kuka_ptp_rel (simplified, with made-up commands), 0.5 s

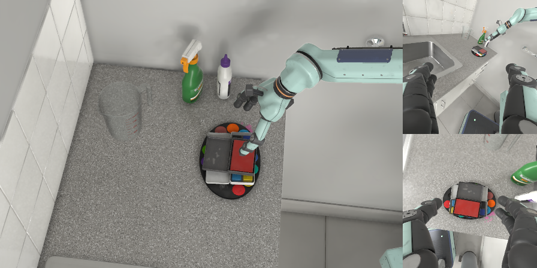R joints 64 0 29 101 -17 50 52, 510 -584 1088, 45 -7 -89, -21 -98 -3, 122, tips 0 -73 177, 15 71 178, -15 72 178. L joints -3 3 -5 122 44 67 -22, 498 64 1181, 25 -91 -35, -85 -37 37, 152, tips 0 92 177, 15 -91 178, -15 -91 178. Torso joints 458. Camera 797 239 2419, -11 -52 -85, -98 19 1

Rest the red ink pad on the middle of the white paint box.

R: PTP_REL {A1 -0.04, A2 -0.20, A3 -0.02, A4 -0.01, A5 0.04, A6 0.22, A7 -0.08}
R: GRIP(122.4)
